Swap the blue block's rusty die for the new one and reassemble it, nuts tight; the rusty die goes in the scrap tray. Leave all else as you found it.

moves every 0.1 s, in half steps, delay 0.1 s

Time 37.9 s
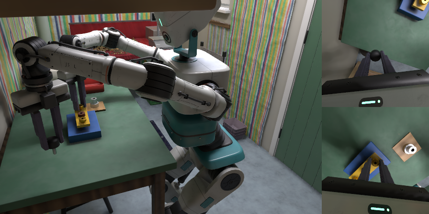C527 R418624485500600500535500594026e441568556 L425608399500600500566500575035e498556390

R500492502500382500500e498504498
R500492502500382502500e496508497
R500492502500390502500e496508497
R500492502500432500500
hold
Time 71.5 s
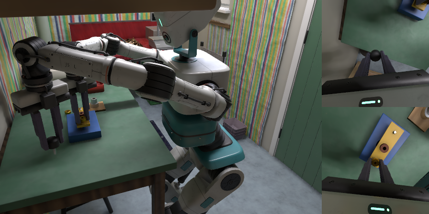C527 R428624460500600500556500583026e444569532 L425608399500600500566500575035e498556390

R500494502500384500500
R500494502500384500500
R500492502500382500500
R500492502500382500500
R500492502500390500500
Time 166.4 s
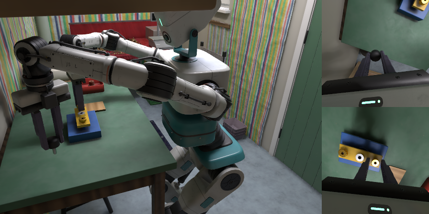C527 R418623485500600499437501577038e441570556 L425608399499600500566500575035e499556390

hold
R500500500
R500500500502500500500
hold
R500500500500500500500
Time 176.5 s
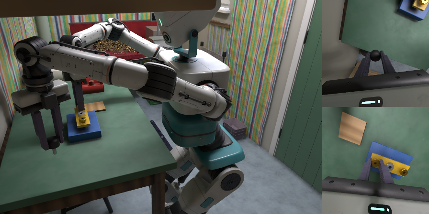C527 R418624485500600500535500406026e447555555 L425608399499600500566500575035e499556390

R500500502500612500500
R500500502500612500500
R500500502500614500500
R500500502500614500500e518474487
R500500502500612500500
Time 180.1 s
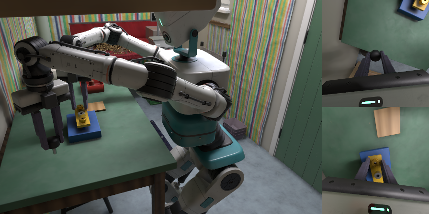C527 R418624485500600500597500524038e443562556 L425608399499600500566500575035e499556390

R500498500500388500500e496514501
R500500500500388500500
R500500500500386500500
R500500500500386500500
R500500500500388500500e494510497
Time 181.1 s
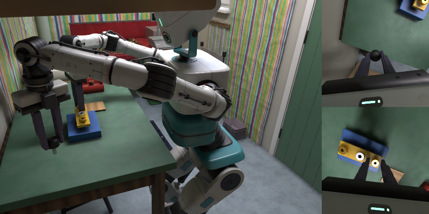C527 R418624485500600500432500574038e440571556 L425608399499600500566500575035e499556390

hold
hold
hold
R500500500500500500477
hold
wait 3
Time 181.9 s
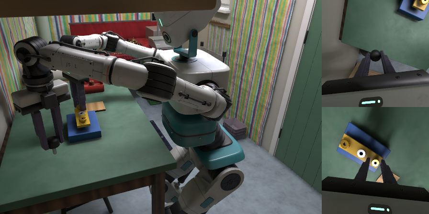C527 R418624485500600500429500570027e440571556 L425608399499600500566500575035e499556390

hold
R500500500500526500500
R500500500500572500500e504488501
R500500500500602500500
R500500500500612500500
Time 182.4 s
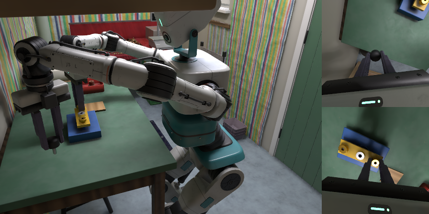C527 R418624485500600500468500595027e441569556 L425608399499600500566500575035e499556390

R500500502500612500500e506482501
R500500502500612500500
R500500502500614500500
R500500502500614500500
R500500502500612500500e508482499
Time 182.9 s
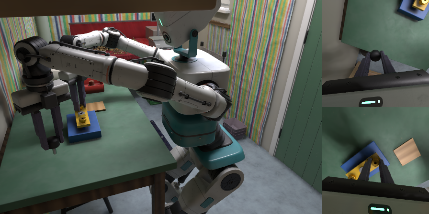C527 R418624485500600500560500580027e442565556 L425608399499600500566500575035e499556390

R500500502500612500500
R500500502500612500500
R500500502500614500500
R500500502500614500500e510478498
R500500502500612500500
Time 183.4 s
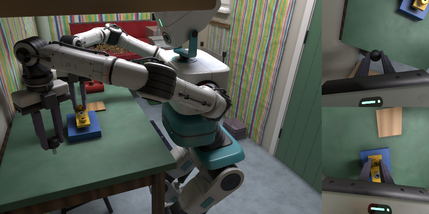C527 R418624485500600500599500485027e445560556 L425608399499600500566500575035e499556390

R500500502500612500500
R500500502500612500500
R500500502500614500500e513476496
R500500502500614500500
R500500502500612500500
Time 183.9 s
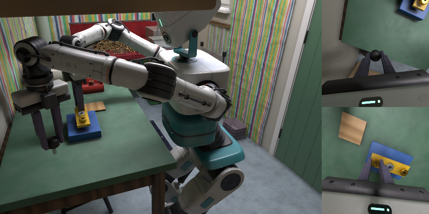C527 R418624485500600500534500406027e448554554 L425608399499600500566500575035e499556390

R500500502500612500500
R500500502500612500500e518474491
R500500500500612500500
R500500500500614500500
R500500500500614500500
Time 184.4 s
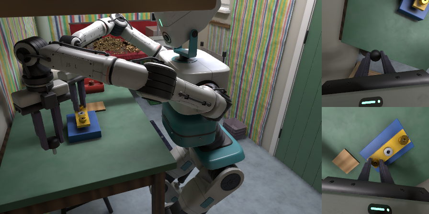C527 R418624485500600500434500425027e452548552 L425608399499600500566500575035e499556390

R500500500500612500500
R500500500500612500500
R500500500500586500500
R500500500500542500500
hold
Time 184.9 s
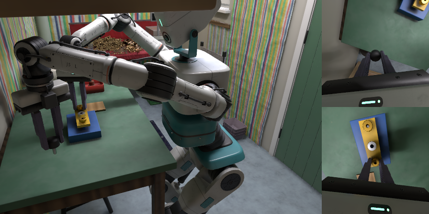C527 R418624485500600500400500507027e456543549 L425608399499600500566500575035e499556390

hold
R500500500500500500511
hold
hold
hold
hold
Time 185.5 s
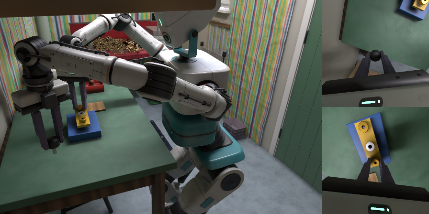C527 R418624485500600500400500509038e456543549 L425608399499600500566500575035e499556390

hold
R500500502500492500500
R500500500500452500500
R500500500500410500500e487514508
R500500500500390500500
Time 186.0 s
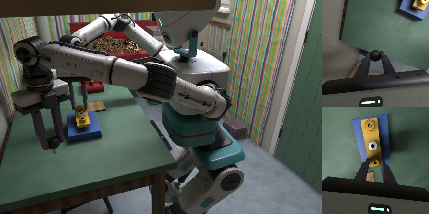C527 R418624485500600500404500474038e454545550 L425608399499600500566500575035e499556390

R500500500500386500500
R500500500500388500500
R500500500500388500500
R500500500500388500500
R500500502500388500500
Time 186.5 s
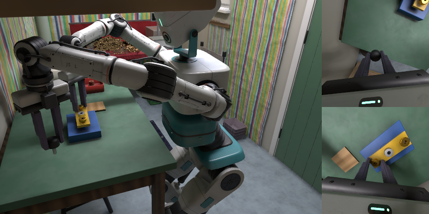C527 R418624485500600500477500403038e449552554 L425608399499600500566500575035e499556390

R500500500500388500500e489518508
R500500500500388500500
R500500500500388500500
R500502500498388500500
R502500500498386500500e493514505
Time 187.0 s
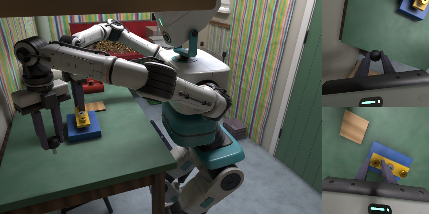C527 R418624485500600500575500433038e445558555 L425608399499600500566500575035e499556390

R502500500500386500500
R500500500500388500500
R500500500500388500500
R500500500500388500500
R500500500500388500500
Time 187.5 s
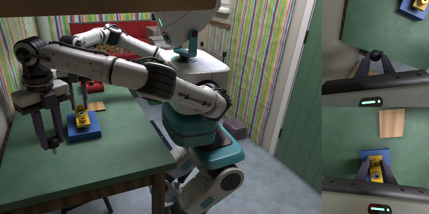C527 R418624485500600500594500534038e443563556 L425608399499600500566500575035e499556390

R500500500500388500500
R500500500500388500500e496510499
R502500500500388500500
R500498500500386500500
R500500500500386500500
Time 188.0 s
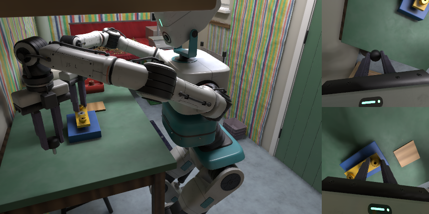C527 R418624485500600500515500599038e441568556 L425608399499600500566500575035e499556390

R500502500500388500500
R500500500500388500500e496508497
R500500500500396500500
R500500500500436502500
R500500500500478500500
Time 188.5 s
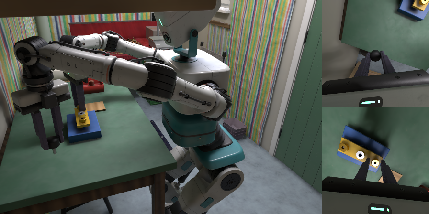C527 R418624485500600500430500572038e440571556 L425608399499600500566500575035e499556390

R500500500500496500500
hold
R502500500
R502500500500500500478
hold
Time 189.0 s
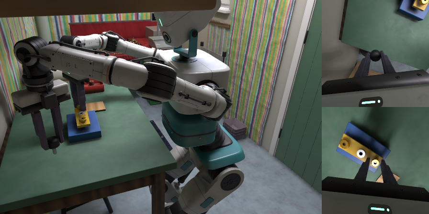C527 R418624485500600500429500570038e440571556 L425608399499600500566500575035e499556390

hold
hold
hold
hold
R500500500500508500500
R500500500500548500500
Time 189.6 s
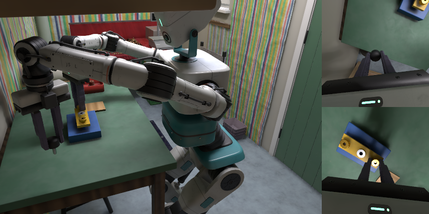C527 R418624485500600500429500571027e440571556 L425608399499600500566500575035e499556390

R500500500500590500500
R500500500500610500500
R500500500500614500500e506482499
R498500502500612500500
R498500502500612500500
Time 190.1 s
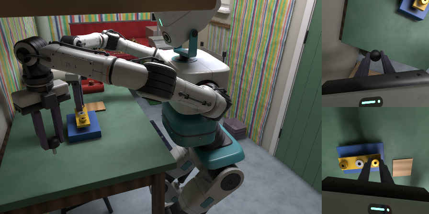C527 R418624485500600500510500599027e442567556 L425608399499600500566500575035e499556390

R500500502500614500500
R500500502500614500500e508480499
R500500502500612500500
R500500502500614500500
R500500502500614500500
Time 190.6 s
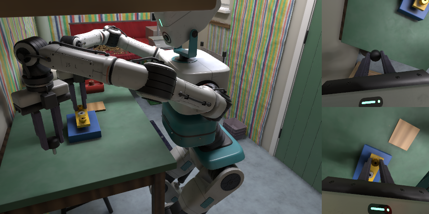C527 R418624485500600500592500539027e443563556 L425608399499600500566500575035e499556390

R500500502500614500500e509480497
R500500502500614500500
R500500500500614500500
R500500500500614500500
R500500500500614500500e513476496
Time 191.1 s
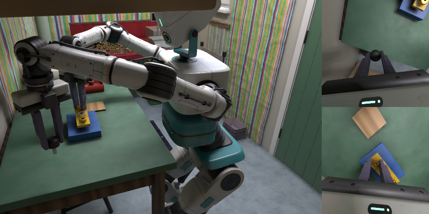C527 R418625485500600500578500438026e446558555 L425608399499600500566500575035e499556390

R500500500500614500500
R500500500500616500500
R500500500500616500500
R500500502500616500500e518472491
R500500502502616500500
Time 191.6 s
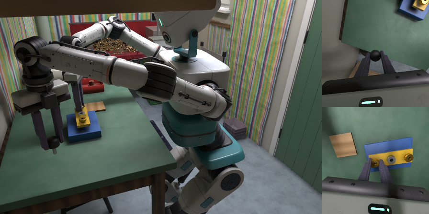C527 R418625485500600499473499404027e449552554 L425608399499600500566500575035e499556390

R500500502502616500500
R500500502500616500500
R500500500500616500500
R502498500500616500500
R500498500500606500500
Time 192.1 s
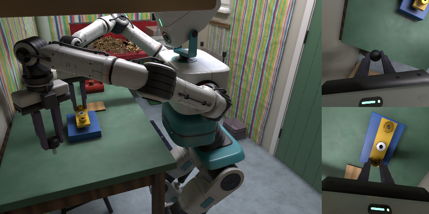C527 R418625485500600500405500469027e454545551 L425608399499600500566500575035e499556390

R500498500500568500500
R500500500500524500500
hold
hold
R500500500500500500518
hold
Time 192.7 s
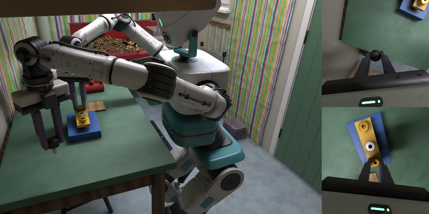C527 R418625486500600500400500508026e456544549 L425608399499600500566500575035e499556390

hold
hold
hold
hold
R500496500 L500494512
R500492500 L499484530
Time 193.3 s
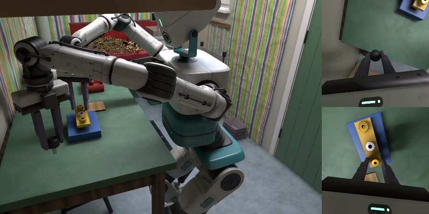C527 R418624485500600500400500508044e456544549 L425607401499600500566500575035e498556390

R500484500 L498478554
R502476500 L498480579
R498468510 L497486597e484480538
R492464527500496500500 L498490607e481480544
R484462548500492500500 L497494611e478484547
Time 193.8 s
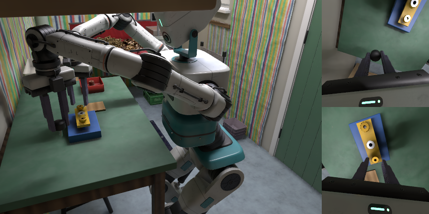C527 R418617488500600500400500507044e457542552 L424604422499600500566501575035e495552399

R479462572500488500500 L497498611e476488551
R475464585500486500500 L497502611e475490555
R474468591500486500500e501510569 L499504611e475492557
R473472593500488500500e499514569 L497508611e472498562
R471476595500488500500 L497514609e470504564
